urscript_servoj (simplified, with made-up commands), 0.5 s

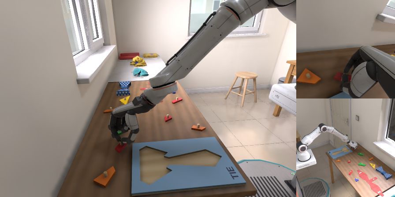R joints -7 55 80 -70 15 106, 856 85 49, 19 27 -95, 82 -57 0, 0, tips 25 51 155, 26 78 157, 9 62 97, -14 57 87, -30 57 79. Torso joints 535. Base. Camera 726 580 476, 3 -90 -43, -100 -1 -4
servoj([-0.1206, 0.9658, 1.3926, -1.2249, 0.2647, 1.8507])
rq_move(255)
set_thumb([0.025, 0.051, 0.155])
set_index([0.026, 0.078, 0.157])
set_middle([0.009, 0.062, 0.097])
set_ring([-0.014, 0.057, 0.087])
set_little([-0.030, 0.057, 0.079])
set_torso([0.535])
set_base([0.000, 0.000, 0.0000])

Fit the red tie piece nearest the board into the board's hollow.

servoj([-0.1405, 0.9251, 1.4296, -1.2509, 0.3267, 1.9040])
set_thumb([0.025, 0.059, 0.152])
set_index([0.027, 0.071, 0.154])
set_middle([0.009, 0.062, 0.091])
set_ring([-0.015, 0.058, 0.081])
set_little([-0.030, 0.058, 0.074])
